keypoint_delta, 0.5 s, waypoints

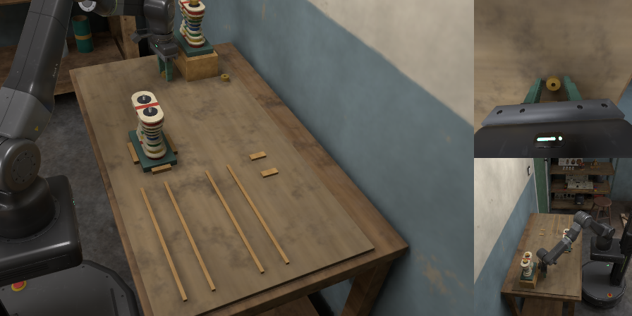R -205 796 1297, 0 100 0, -52 0 85, 44. Camera 823, 3 67 74, 100 -4 0

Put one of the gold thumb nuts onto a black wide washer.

R500500500484500526515500475
